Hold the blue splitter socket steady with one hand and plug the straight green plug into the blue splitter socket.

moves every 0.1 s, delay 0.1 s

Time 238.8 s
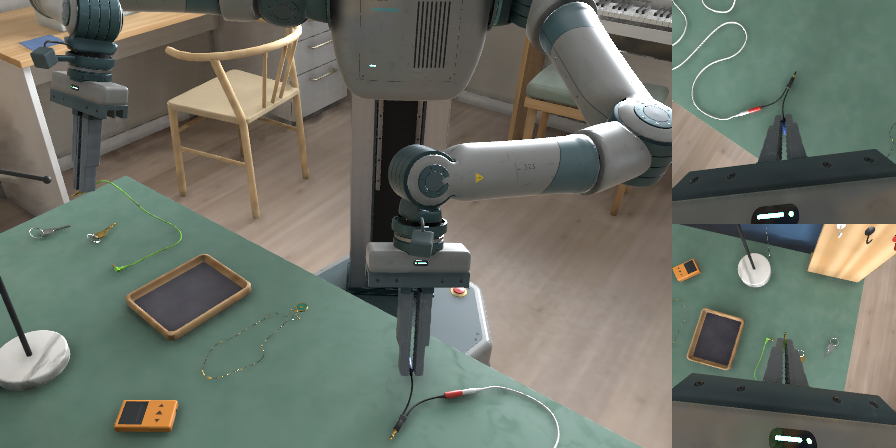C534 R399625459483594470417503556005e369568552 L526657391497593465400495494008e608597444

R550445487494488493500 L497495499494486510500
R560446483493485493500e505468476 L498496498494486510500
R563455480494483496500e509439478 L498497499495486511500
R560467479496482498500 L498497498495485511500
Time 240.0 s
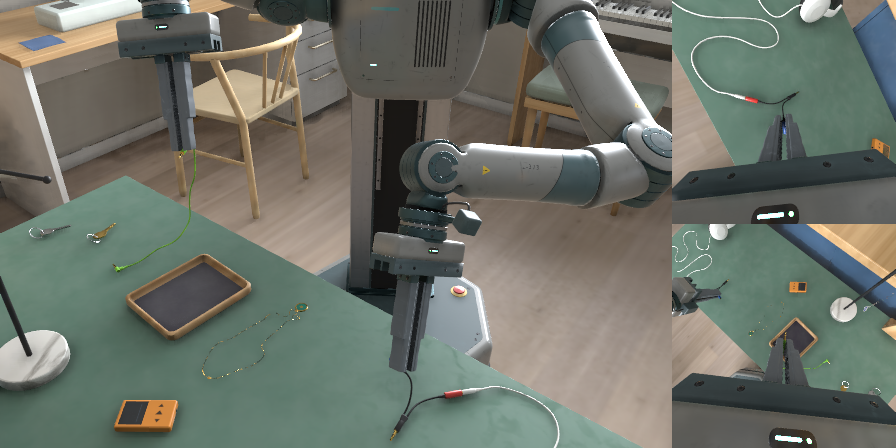C534 R449598438509591460401512504005e383528525 L522653389486583446424456453008e613609449

R553491463500476492500 L499497499497489511500e503514506
R552494461501477491500 L500498499497491510500
R551500460503477490500 L500498500
R549506459504478489500
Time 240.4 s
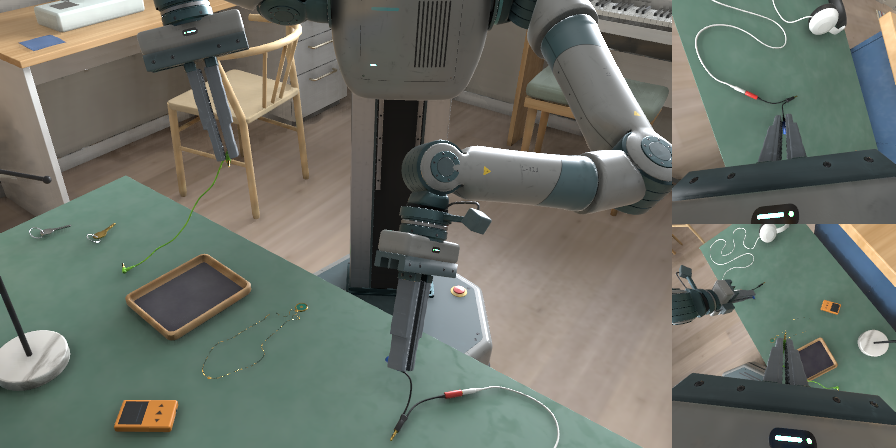C534 R467595426526591466404519477005e391524510 L522653388483579441437445445008e614613450

R547514459505479488500 L501499500500499501500
R544521459506480488500
R541530462507481488500
R538537465507483489500
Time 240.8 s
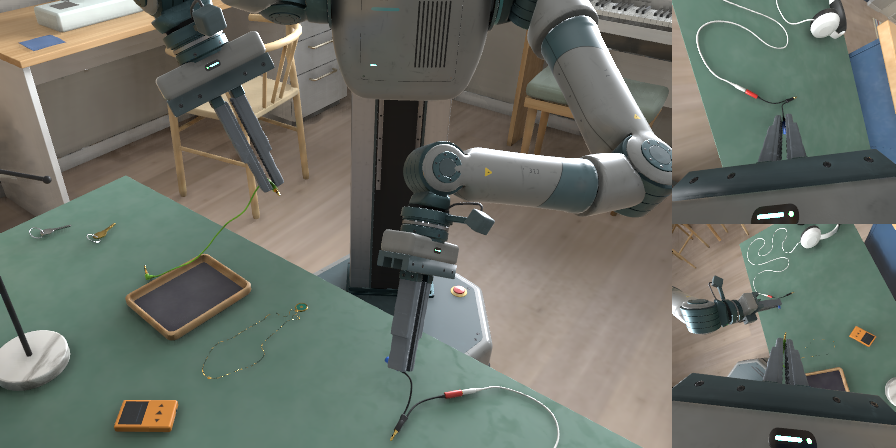C534 R482599413543588481416532456005e400530492 L522653388482578440440443444008e615614451

R535544471508485490500
R532549477508487491500
R528554484508489492500 L501498502
R526556489506492493500 Le499499500
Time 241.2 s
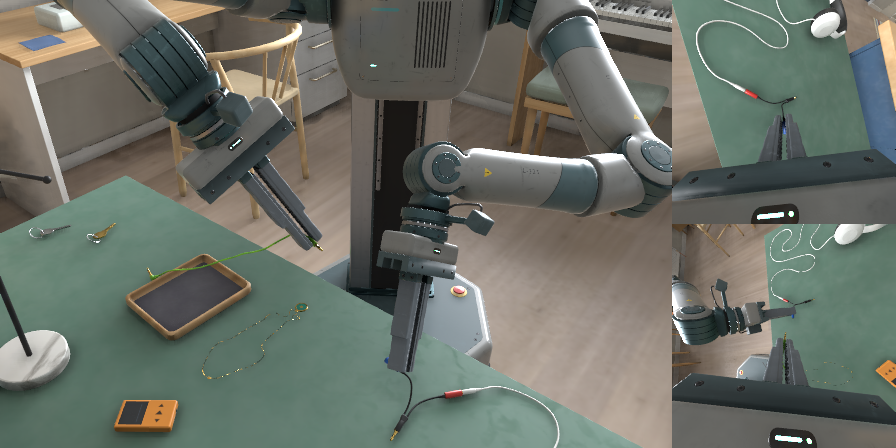C534 R494613402556583500431547445005e413540474 L521653388482578440440443444008e614614451

R524558493506494495500
R526561494507494496500
R533576495509493496500
R541591494
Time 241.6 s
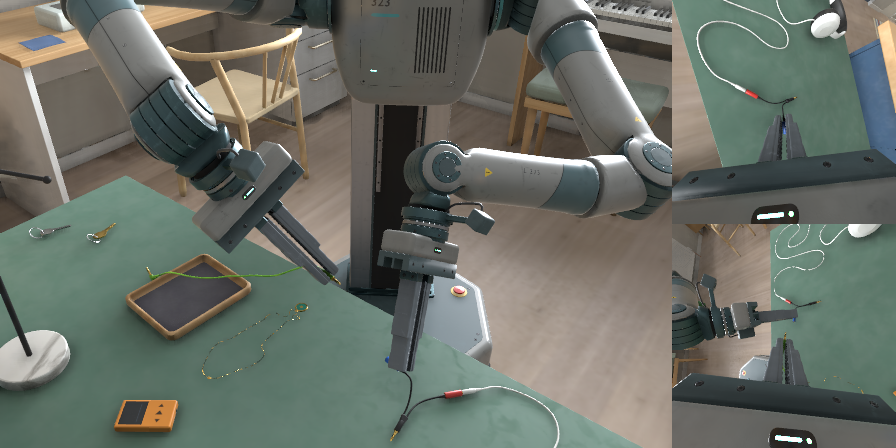C534 R498622400560580502435551443005e419542471 L522652388482578440440443444008e615615450

R547602493
R552611493
R554615493
R556619493
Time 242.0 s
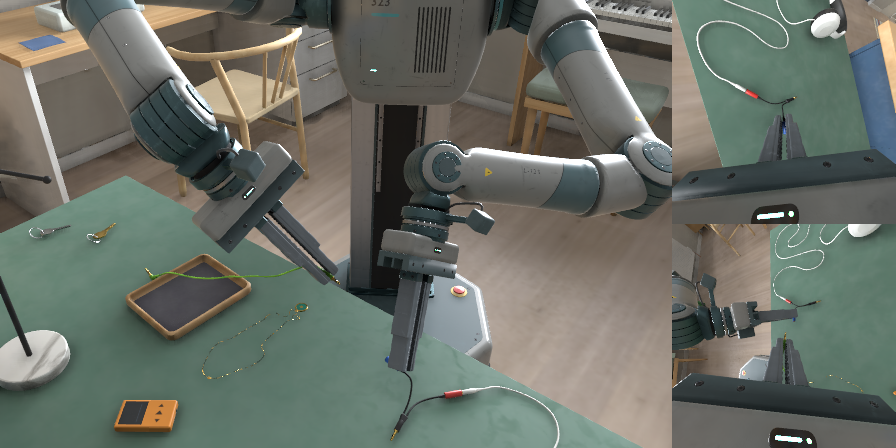C534 R498622400560580502435551443005e419542471 L522652388482578440440443444008e615615450

hold
hold
R501499501500500500500
hold
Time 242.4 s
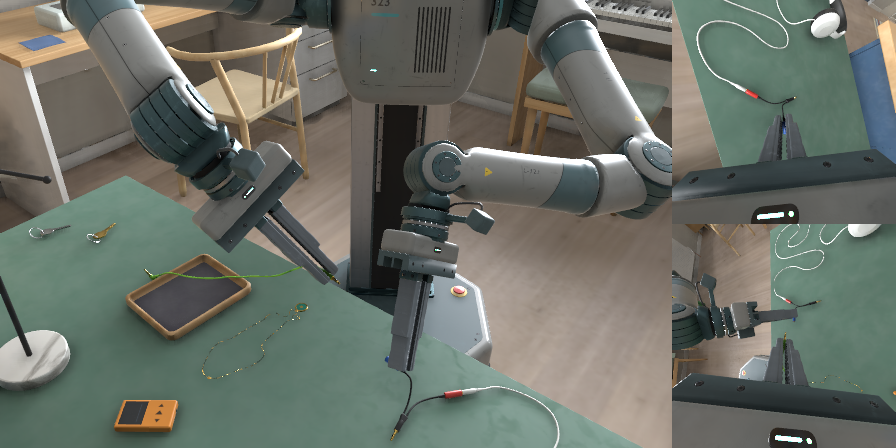C534 R498622400560580502435551443005e419542471 L522652388482578440440443444008e615615450

hold
hold
hold
hold
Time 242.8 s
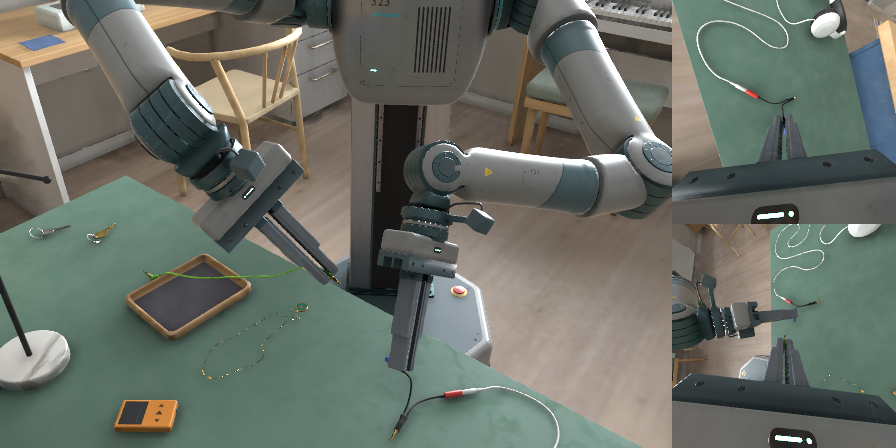C534 R498622400560580502435551444005e419542471 L522652388482578440440443444008e615615450

hold
hold
hold
hold
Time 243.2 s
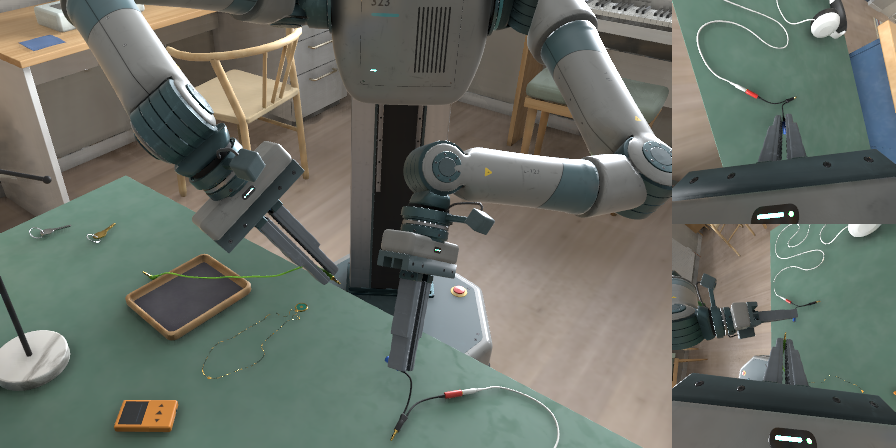C534 R498622400560580502435551444005e419542471 L522652388482578440440443444008e615615450

hold
hold
hold
hold
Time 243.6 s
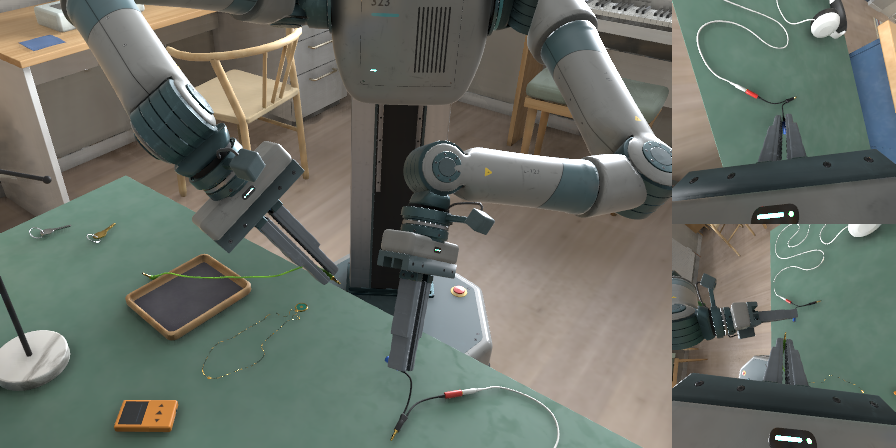C534 R498622400560580502435551444005e419542471 L522652388482578440440443444008e615615450

hold
hold
hold
hold
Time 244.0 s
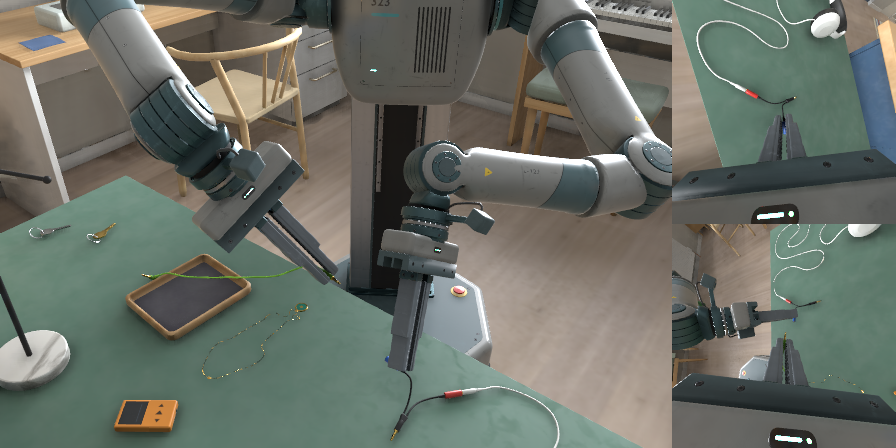C534 R498622400560580502435551444005e419542471 L522652388482578440440443444008e615615450

hold
hold
hold
hold
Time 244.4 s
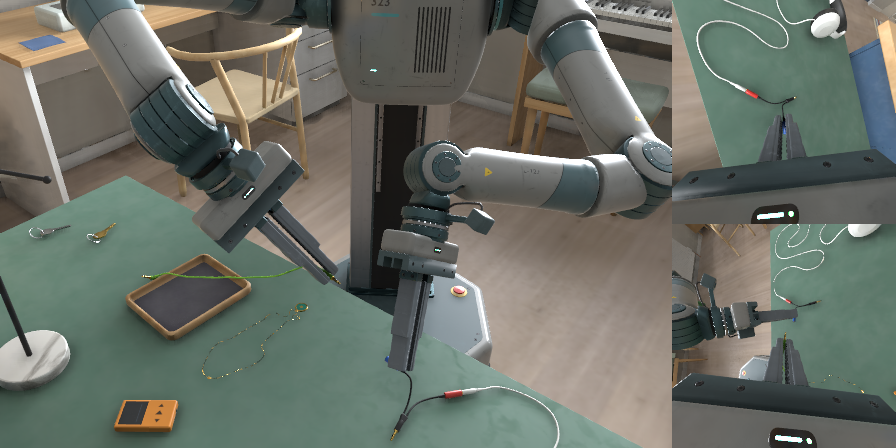C534 R498622400560580502435551444005e419542471 L522652388482578440440443444008e615615450

hold
hold
hold
hold
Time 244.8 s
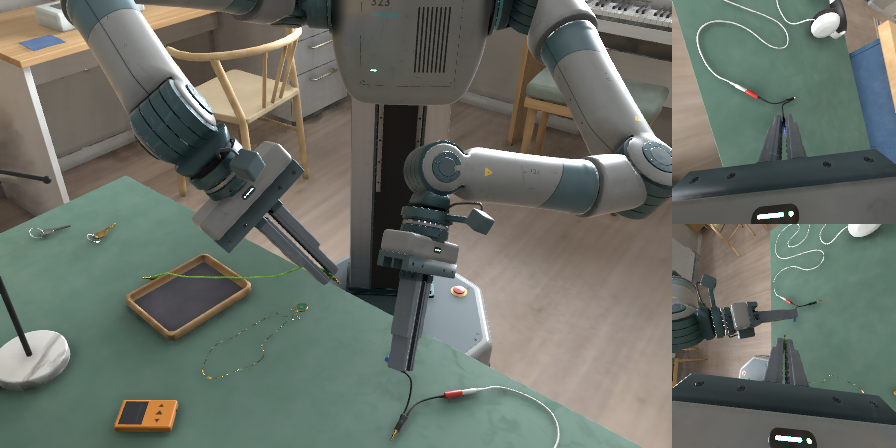C534 R498622400560580502435551444005e419542471 L522652388482578440440443444008e615615450

hold
hold
hold
hold
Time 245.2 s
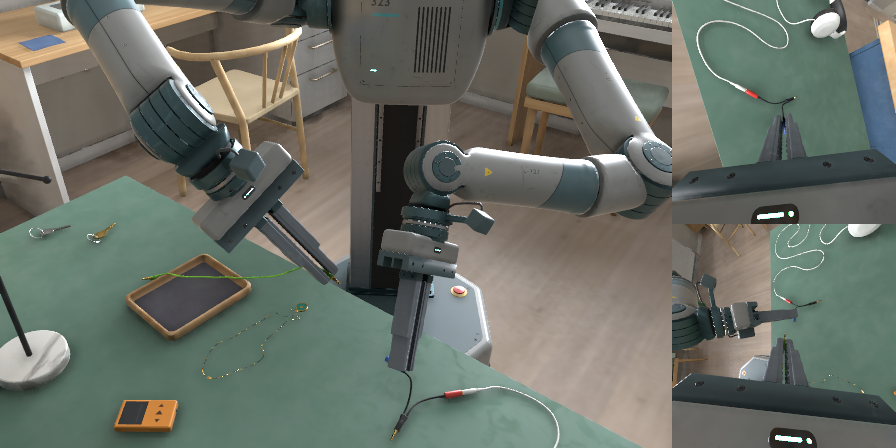C534 R498622400560580502435551444005e419542471 L522652388482578440440443444008e615615450

hold
hold
hold
hold
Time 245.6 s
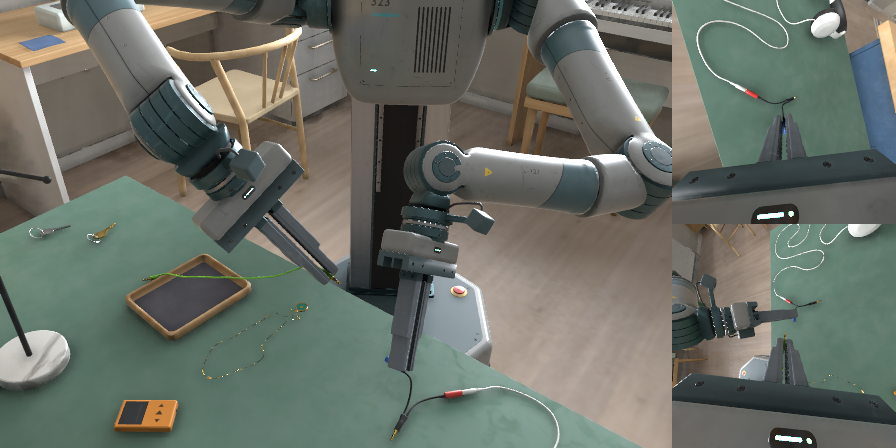C534 R498622400560580502435551444005e419542471 L522652388482578440440443444008e615615450

hold
hold
hold
hold
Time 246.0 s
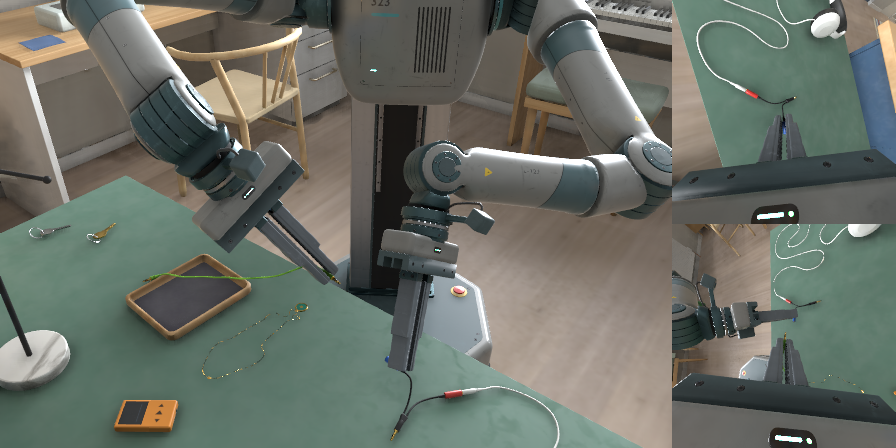C534 R498622400560580502435551444005e419542471 L522652388482578440440443444008e615615450

hold
hold
hold
hold
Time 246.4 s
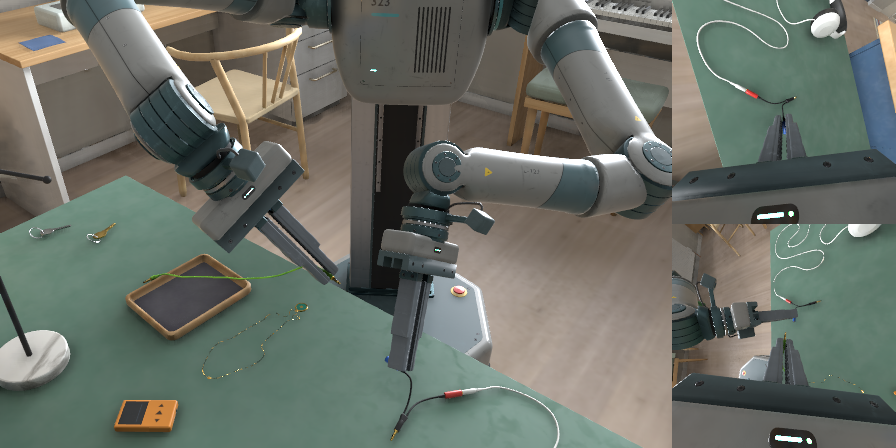C534 R498622400560580502435551444005e419542471 L522652388482578440440443444008e615615450

hold
hold
hold
hold
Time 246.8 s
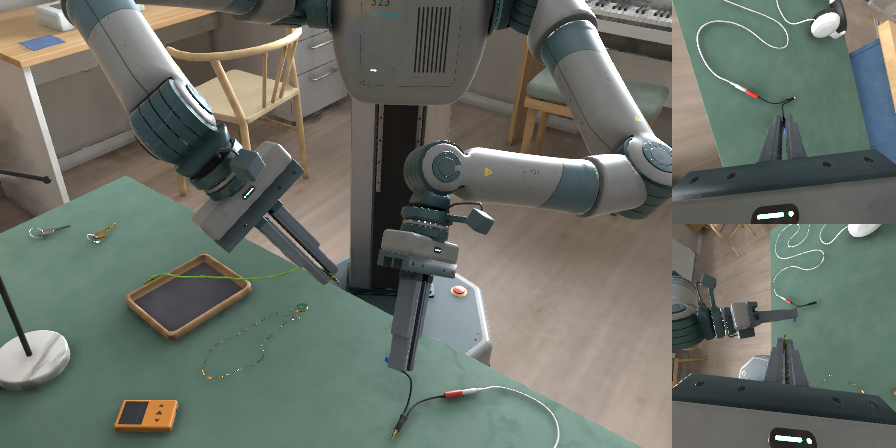C534 R498622400560580502435551444005e419542471 L522652388482578440440443444008e615615450

hold
hold
hold
hold
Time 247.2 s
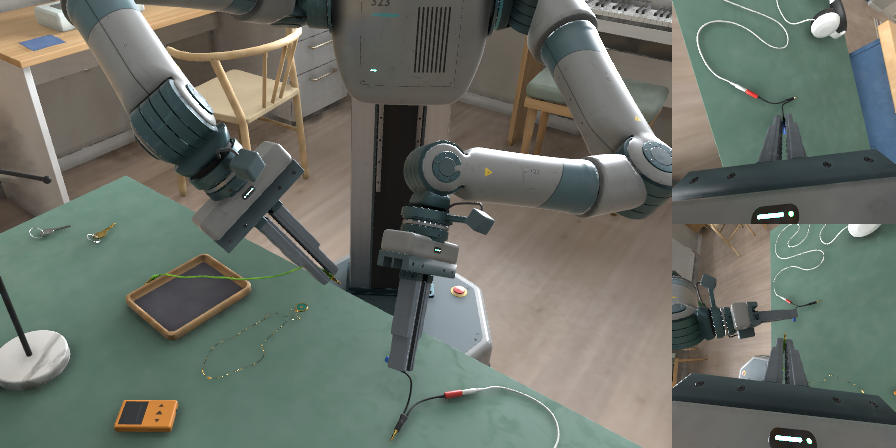C534 R498622400560580502435551444005e419542471 L522652388482578440440443444008e615615450

hold
hold
hold
hold
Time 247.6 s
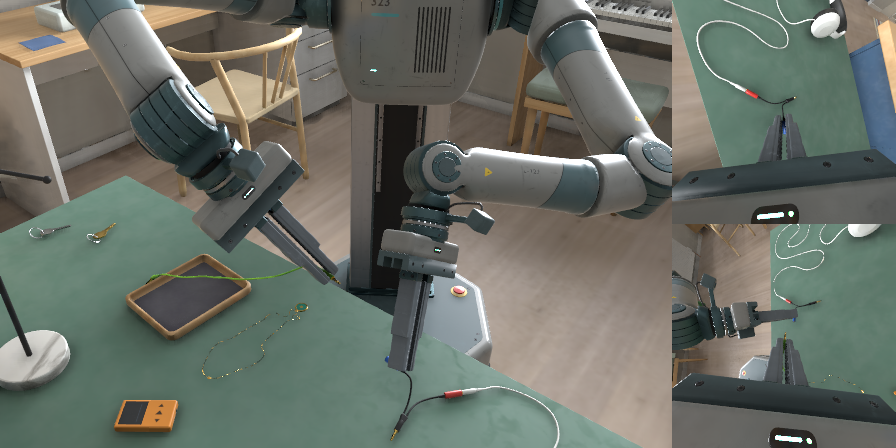C534 R498622400560580502435551444005e419542471 L522652388482578440440443444008e615615450

hold
hold
hold
hold
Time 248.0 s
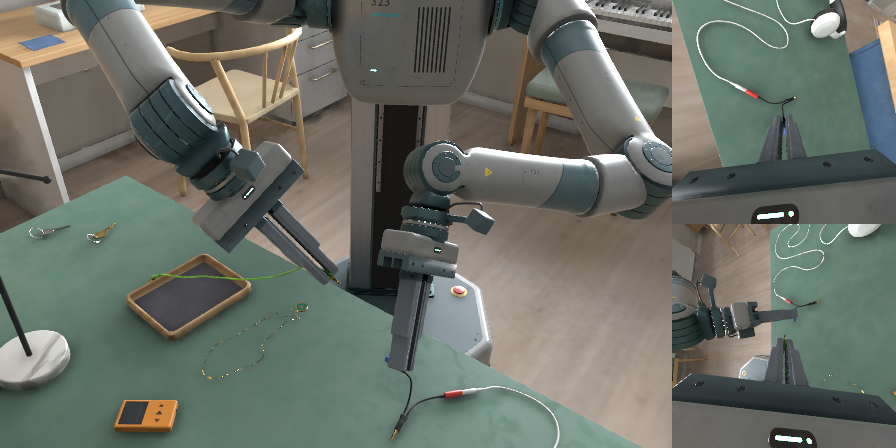C534 R498622400560580502435551444005e419542471 L522652388482578440440443444008e615615450

hold
hold
hold
hold
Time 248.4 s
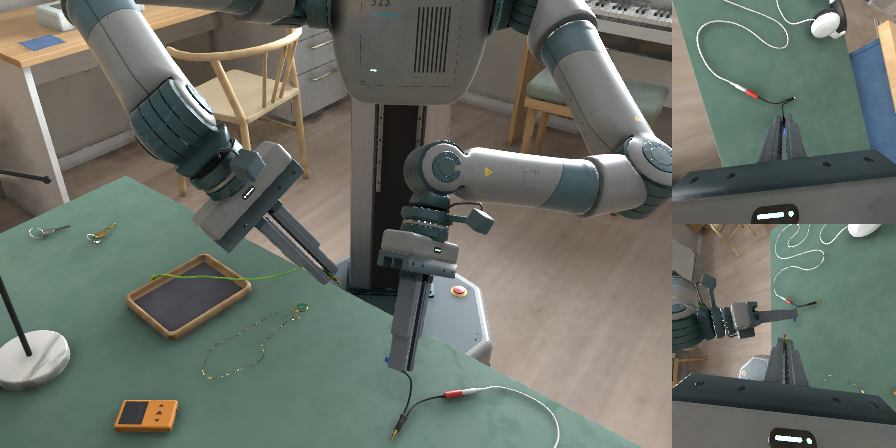C534 R498622400560580502435551444005e419542471 L522652388482578440440443444008e615615450

hold
hold
hold
R497492510
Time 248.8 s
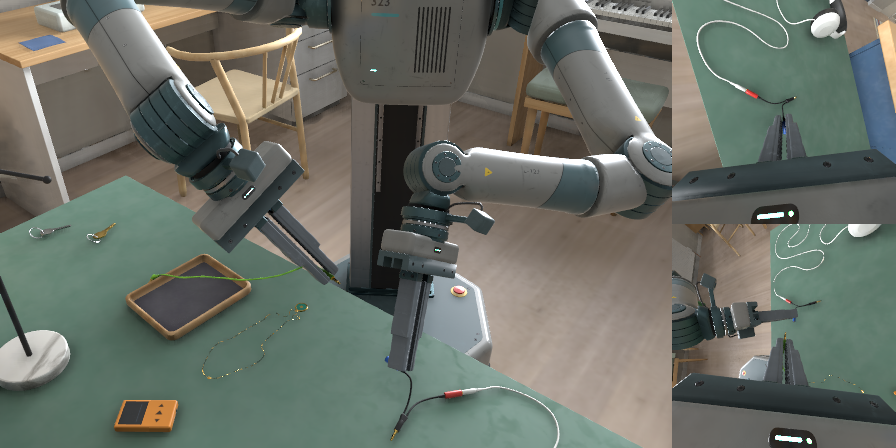C534 R498622400560580502435551444005e419542471 L522652388482578440440443444008e615615450

R494485519
R491478527
R489475531
R490477529
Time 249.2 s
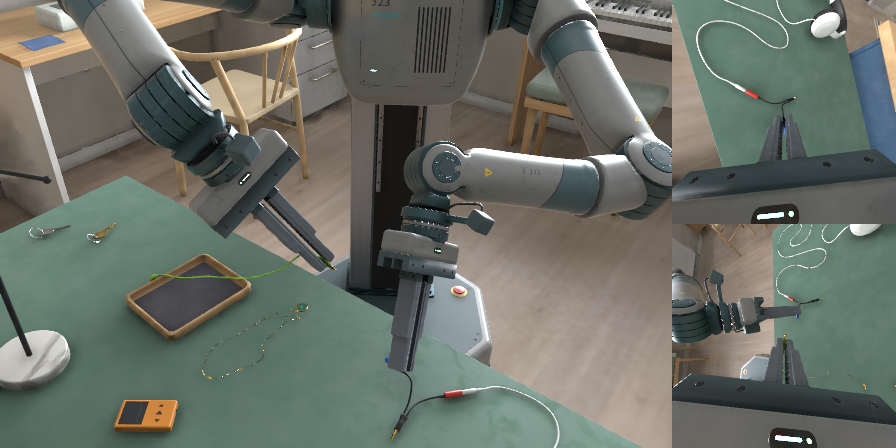C534 R496618405560580502435551443005e415539474 L522652388482578440440443444008e615615450

R492481525
R496487516
R498493509
hold
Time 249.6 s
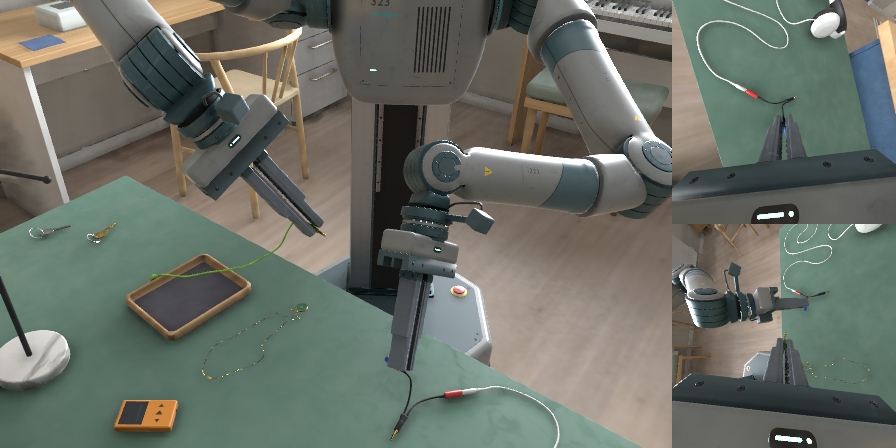C534 R493612413560580502435550443005e409534482 L522652388482578440440443444008e615615450

hold
hold
hold
R499499503 L499499503 B501500501
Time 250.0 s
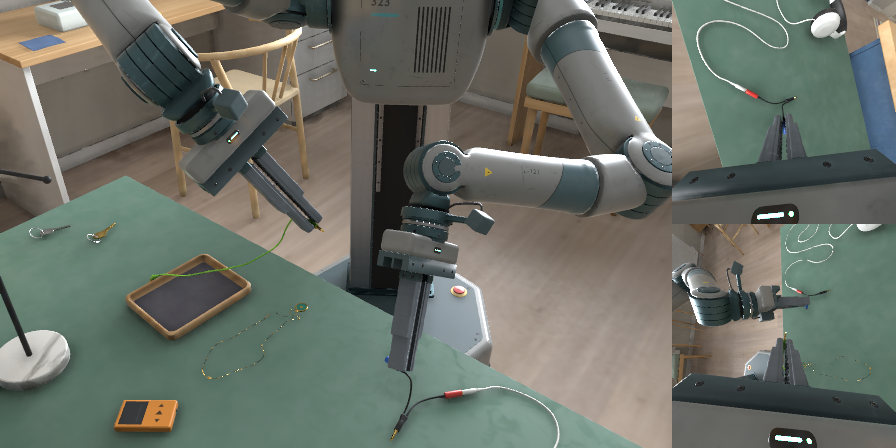C534 R493611414560580503435551444005e409534482 L522652388482578440440443444008e615615450

R498499504 L497499504 B502501502
R496499506500501500500 L495499506500501500500 B504502502
R495499507 L494499507 B505502503
R493499510 L493499508 B506503504
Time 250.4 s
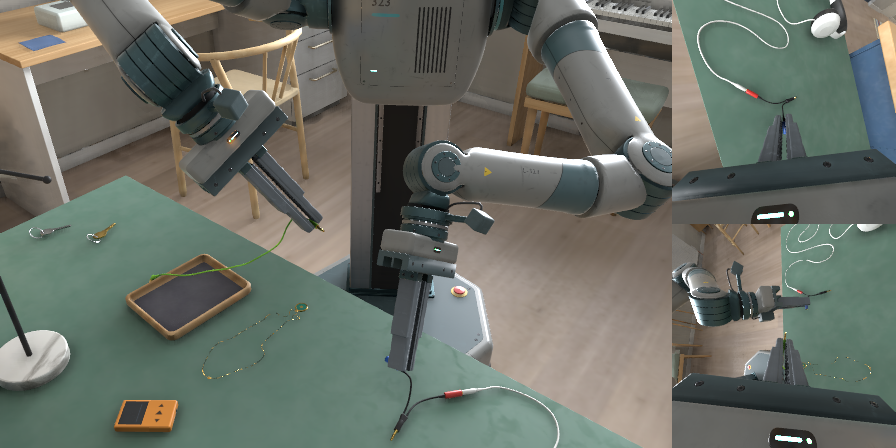C534 R493611414560580503435551443005e409534481 L522652388482578440440443444008e615615449

R491499512500501500500 L490499510500501500500 B507503505
R490499514 L489499512500502500500 B508504506
R489499515500502500500 L487499514 B509504507
R487499517 L485499515500502500500 B511504507
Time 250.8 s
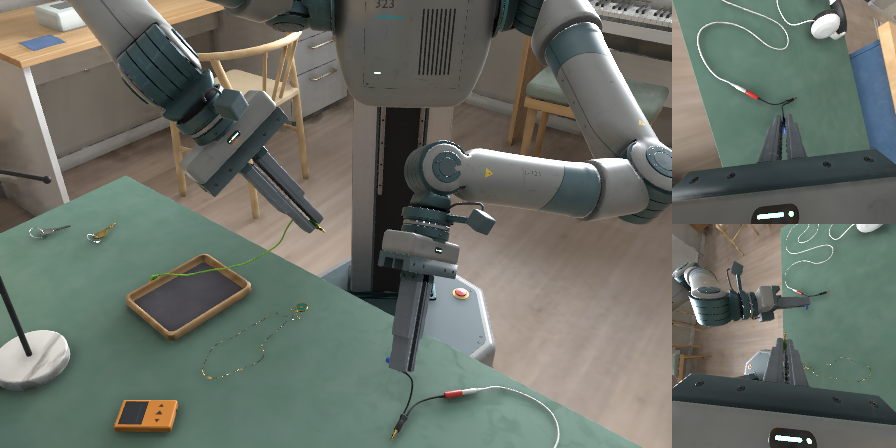C534 R493611413560580502435551443005e408533480 L522652388482578440440443444008e615615447

R486498518500502501500 L484499516500502500500 B512505508
R483499520500502501500 L482500517500502500500e487500498 B512506509
R484499522500502500500e481504519 L481500519500502500500 B512506509
R483498523500502500500e480505521 L480498521500502500500 B513505509
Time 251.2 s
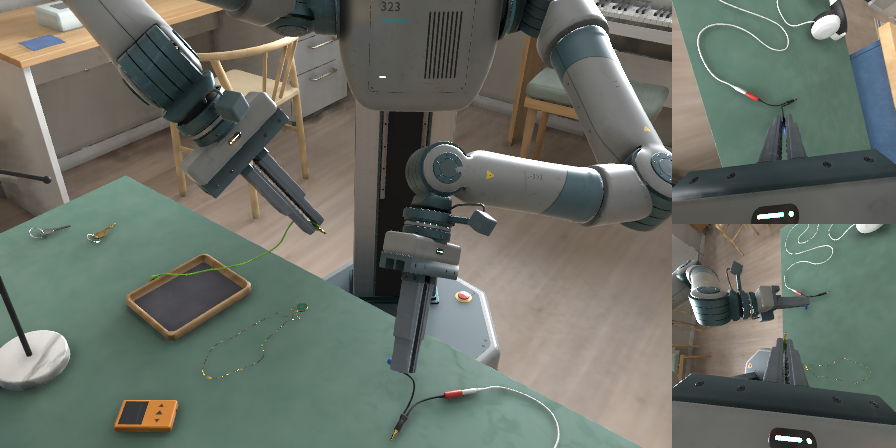C534 R494612413560580502435551443005e407532478 L522653387482578440440443444008e616616444

R481499524501502500500 L478498521500503500500 B514506510
R480499524501502500500 L477499521 B515506510
R480500524501502500500 L478500522500503501500 B515507510
R480499525500503500500 L478499523500503501500 B516507511
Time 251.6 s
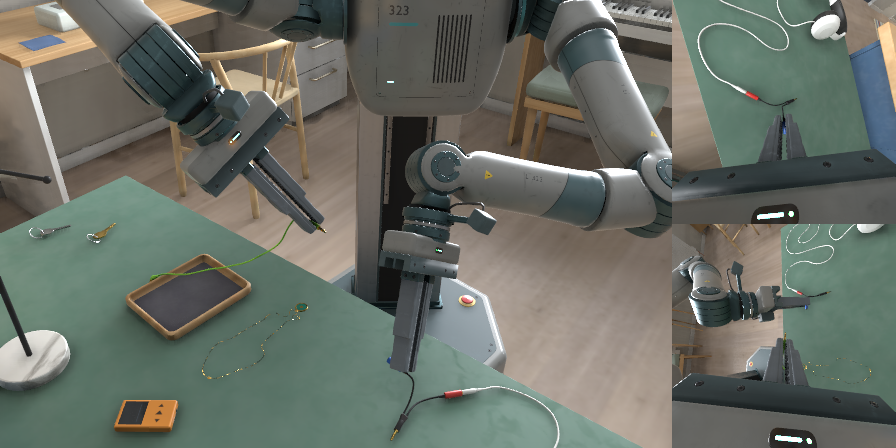C534 R494611413560580503435551443005e403534476 L522652387483578440440443444008e617617439

R479499526500503501500 L477499524500503500500 B516507511
R479498527500503501500 L477499523500503500500 B516507511
R479499527 L475499523500503500500 B515507511
R479499527500502500500 L476498523500503500500e479501499 B516507511
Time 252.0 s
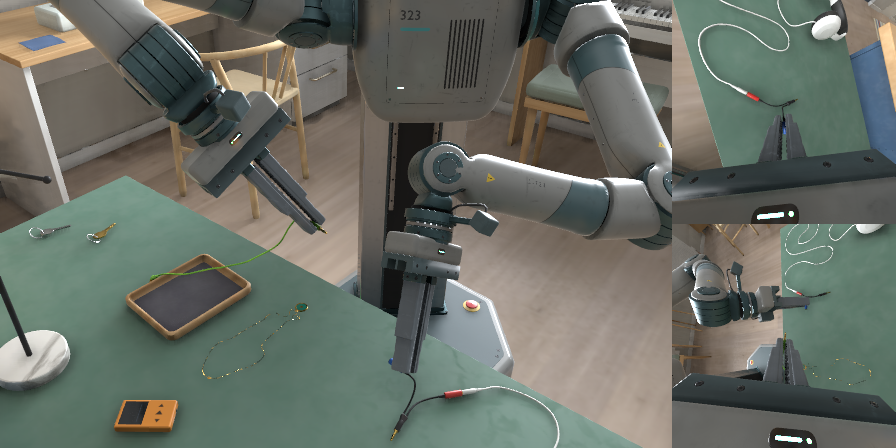C534 R494611412560580502435551443005e402535475 L523653387482578440440443444008e617619434

R479499527500502500500 L476498523500503500500e479501499 B516507511
R479499525500503500500 L477499522e479501499 B515507511
R480499525 L477500522500502500500e479503500 B515506511
R481498525501503500500 L478499522500503500500e480504501 B515506510
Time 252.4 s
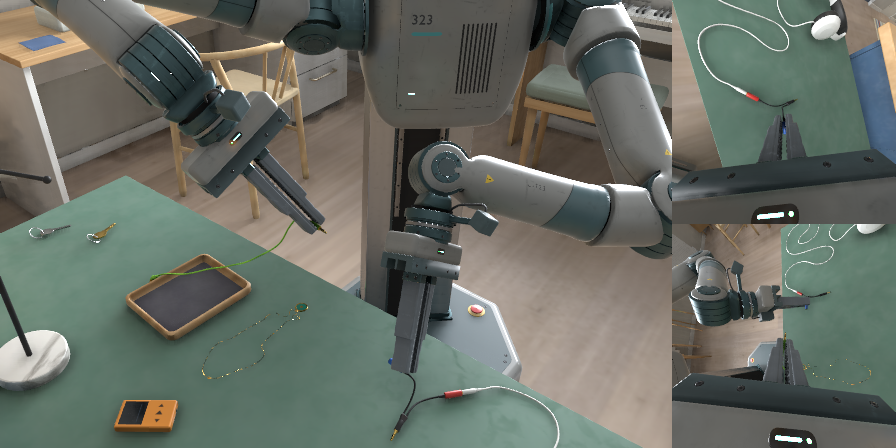C534 R494612413560580502435551443005e399540475 L523653387482578440440443444008e617620430

R481499524 L478499522e481503501 B514506510
R482500523501502501500 L480499520500503500500e482502501 B513506509
R484499522500502501500 L481498520e482503501 B512506509
R484499521 L482499518500502500500e483503501 B512505508
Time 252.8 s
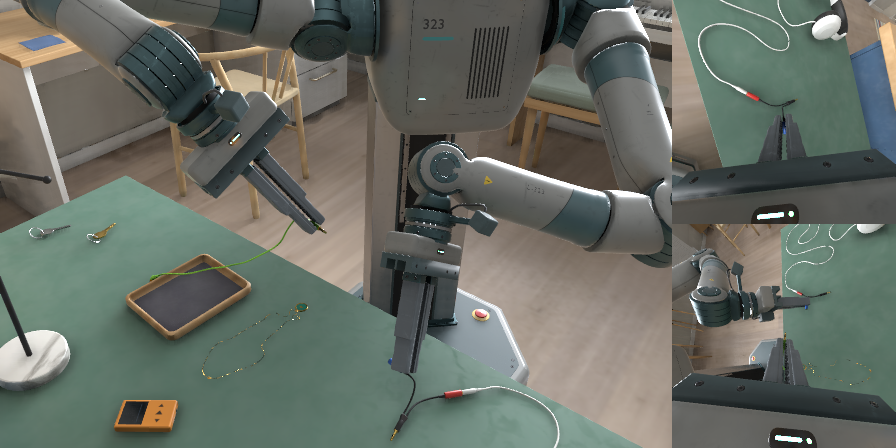C534 R494611413560580503435551443005e398544475 L523652387482578440440443444008e617621427

R486499520500502500500 L483499517500502500500e483502501 B511505508
R486499517 L484499515500502500500e484502501 B510504507
R488499516500502500500 L486499514e486502501 B509504506
R490498515 L488499513e487502501 B508503505
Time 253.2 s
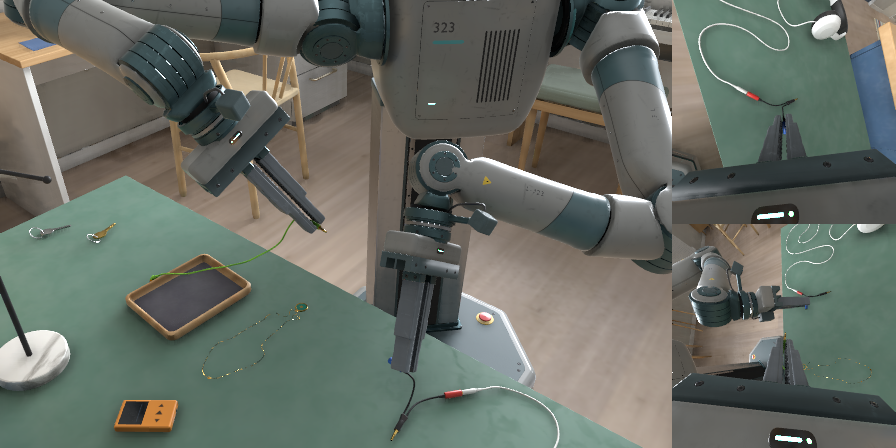C534 R494612413560580502435551443005e397553475 L523652388482578440440443444008e616621424

R491499513 L489499511500501500500e490501500 B507503505
R493499511 L491499510e492500500 B506502504
R494499509501501500500 L493499508500502500500 B505502503
R495499507 L495499506 B503502502
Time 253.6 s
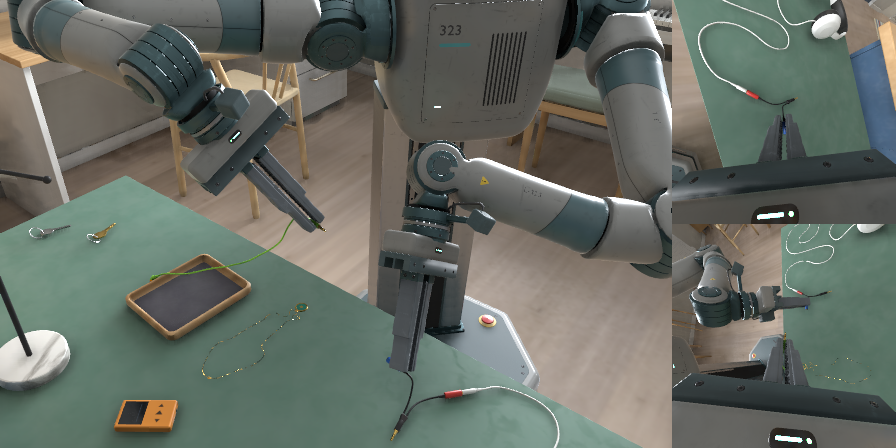C534 R493611413560580502435551443005e396562475 L522652388482578440440443444008e616622423

R497499505 L497499504 B502501502
hold
hold
L500499501
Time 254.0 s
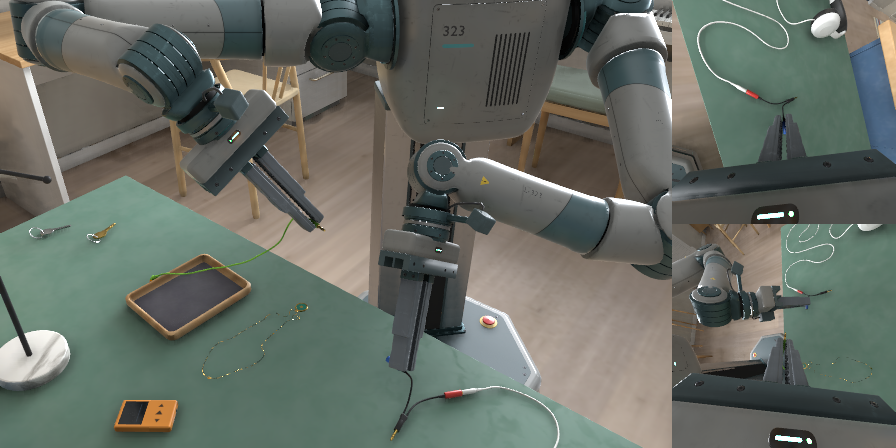C534 R493611414560580503435551444005e397566475 L522652388482578440440443444008e616622422

hold
hold
R503503497e502486495 L500499500e500497502
R505508492501499500500 Le499496502
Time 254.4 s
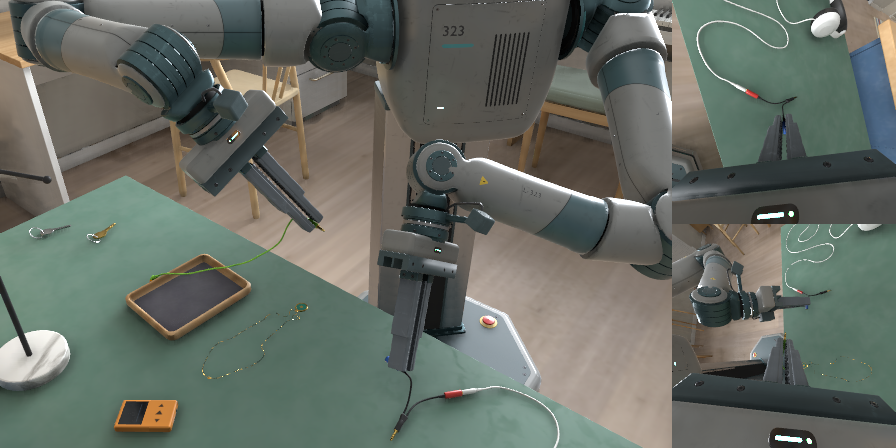C534 R493611414560580503435551444005e397565475 L522652388482578440440443444008e616622422

R509516485 L500499500499499501500
R513524479501499499500
R516532475501499499500
R519538474502499499500 L500499501500500500500
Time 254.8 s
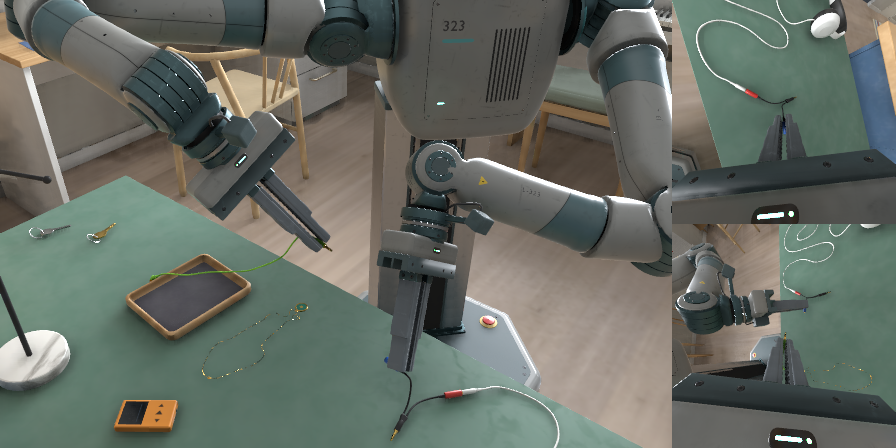C534 R496617408561579506436553444005e399555470 L521653388482577439440442444008e616621423

R521542476501499499500
R522545479501499499500
R523547485501499499500
R523548489501499499500
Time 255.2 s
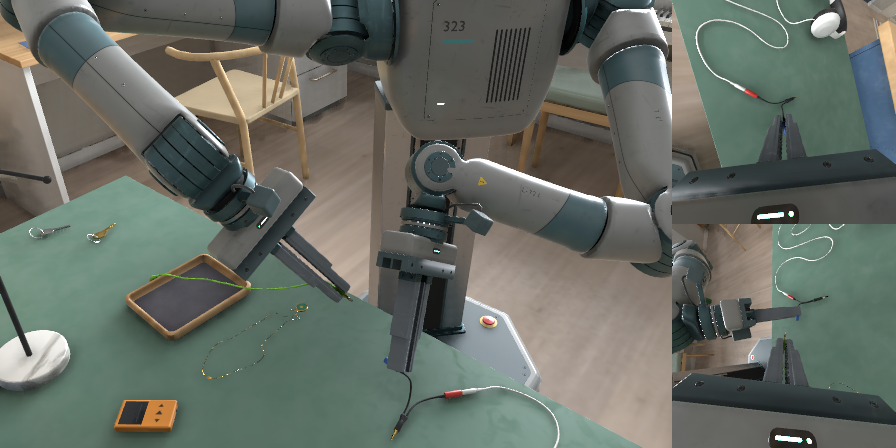C534 R503632400561579509438555444005e407547454 L521653388482578440440443444008e615621423

R522546495501499499500e524508459
R520542498501499499500e522509464
R515533501501499499500e518507472
R511524502e515505479 L501499501
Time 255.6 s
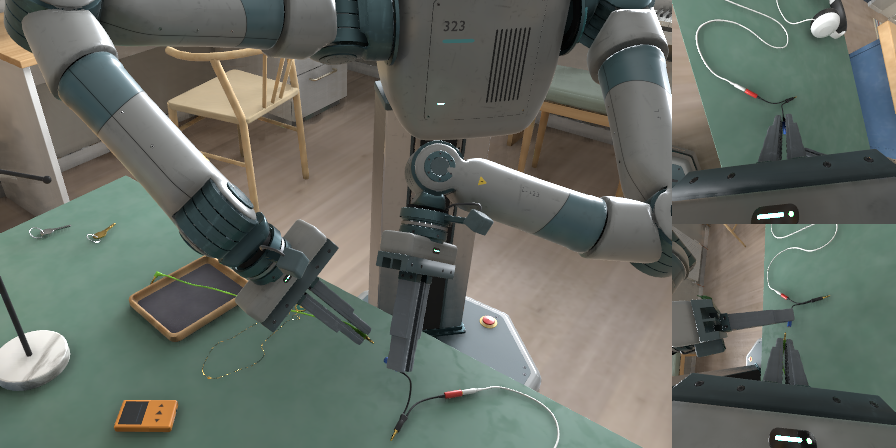C534 R510647398562578512440557444005e415548440 L521653388482578440440443444008e615621423

R506513502e509503488
Re504503494
hold
hold
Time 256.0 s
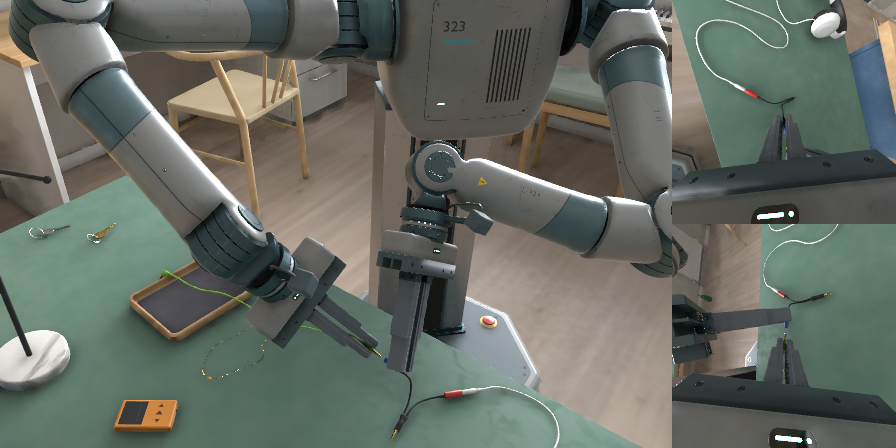C534 R512652398562577512440557444005e419549435 L521653388482578440440443444008e615621423

R501499501
hold
hold
hold
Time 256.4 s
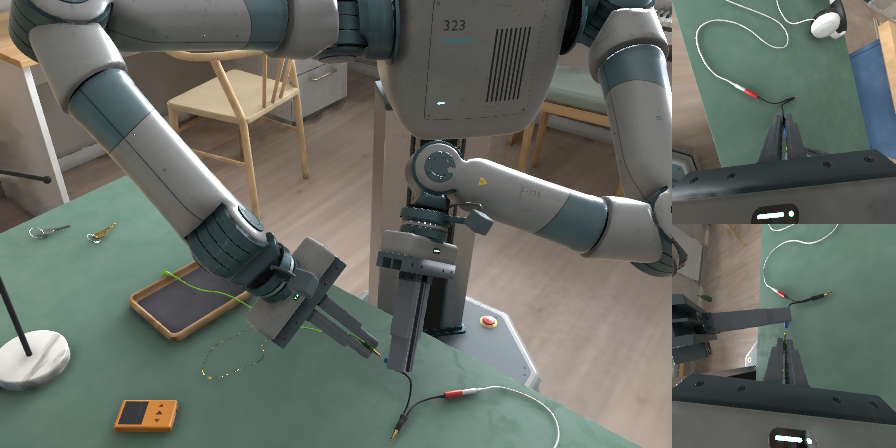C534 R512652398562577512440557444005e419549435 L521653388482578440440443444008e615621423

hold
hold
hold
hold
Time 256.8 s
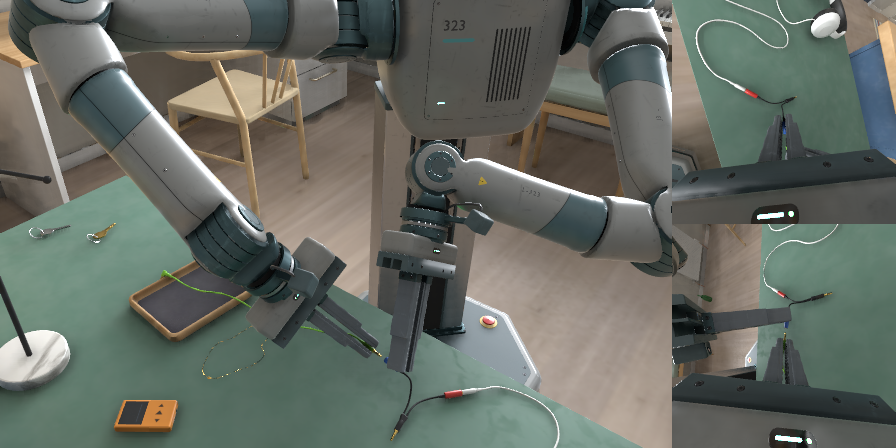C534 R512652398562577512440557444005e419549435 L521653388482578440440443444008e615621423

hold
hold
hold
hold
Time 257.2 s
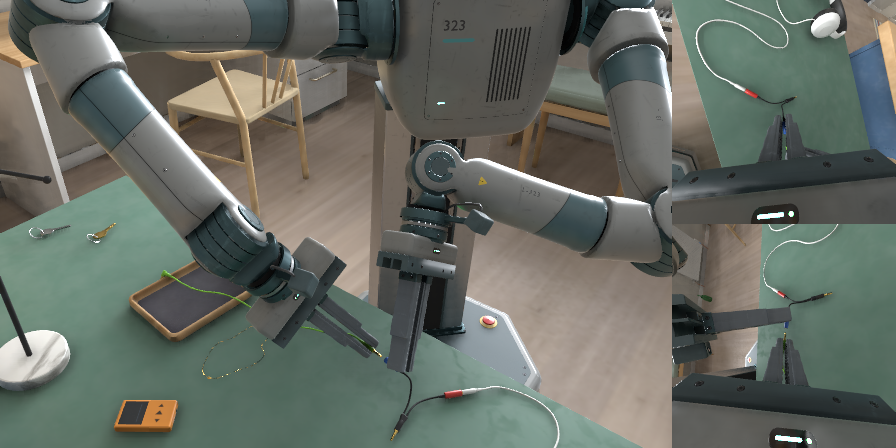C534 R512652398562577512440557444005e419549435 L521653388482578440440443444008e615621423

R503498499
R505498498
R506498496
R506499496e509497491
R506499495e510496490
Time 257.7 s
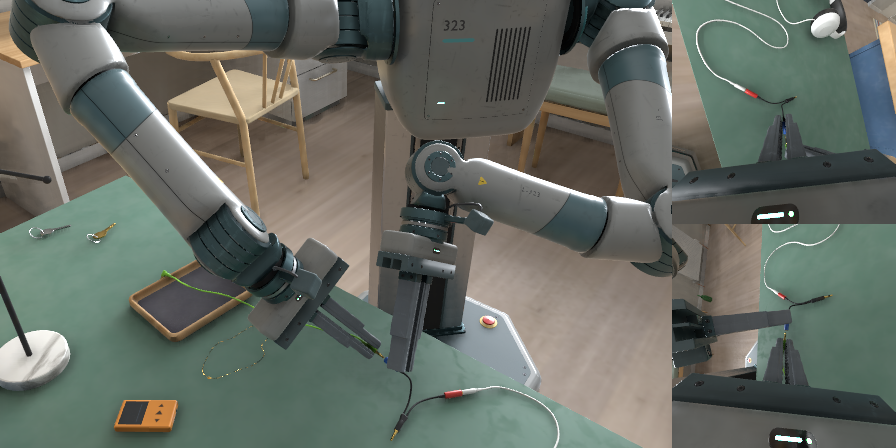C534 R513652397562577512440557444005e420549434 L521653388482578440440443444008e615621423

R506499495e511494490
R505498497500500500500
hold
hold
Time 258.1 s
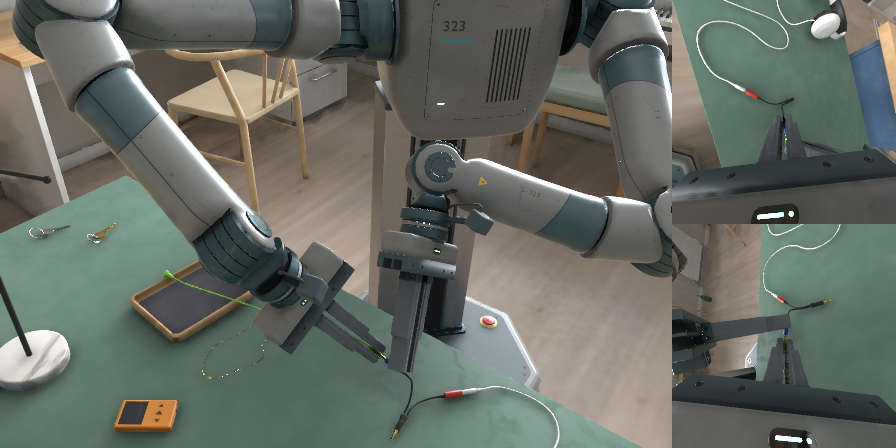C534 R514652395562577513440557444005e423547431 L522653388482578439440443444008e616621423

hold
R503499498
R505499496499499500500
R507499494 L499499502501501501500
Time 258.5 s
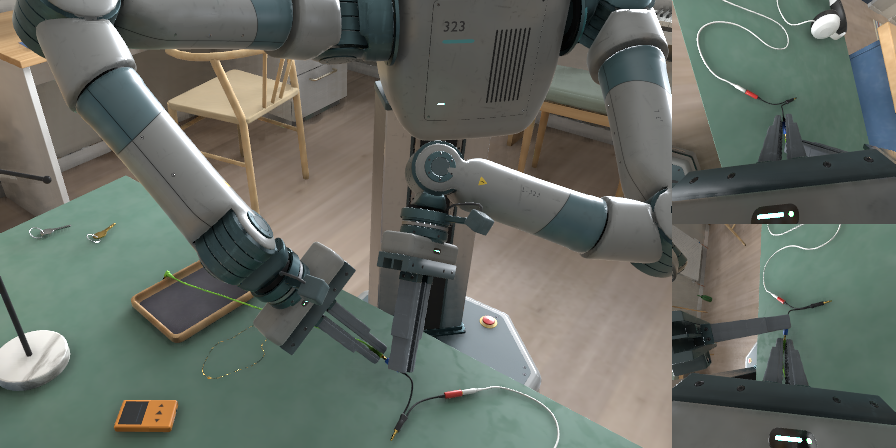C534 R515652395562577513440557444005e423547431 L522653388482578439440443444008e615621423

R507499494499499499500
R507498495499502499500
R506498495499504499500
R506498496499503499500
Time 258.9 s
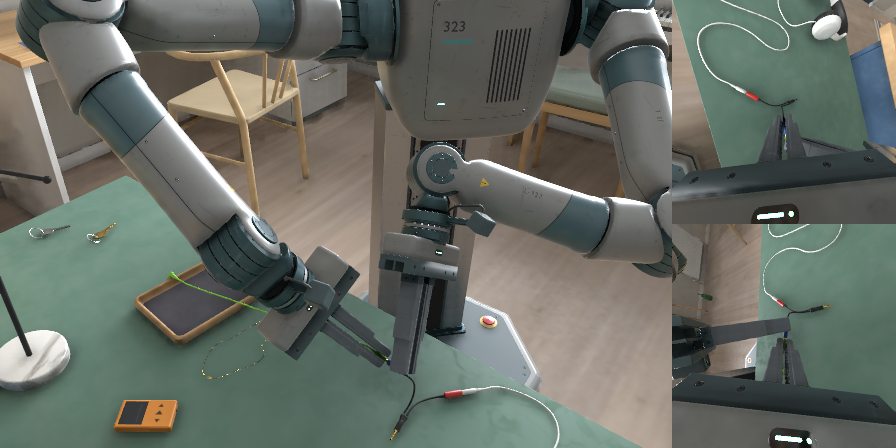C534 R516652394562577513440557444005e425547429 L522653387483578440440443443008e616621423

R506498495499499499500
R506498495499499499500
R506498496498501499500
R505498497498503499500
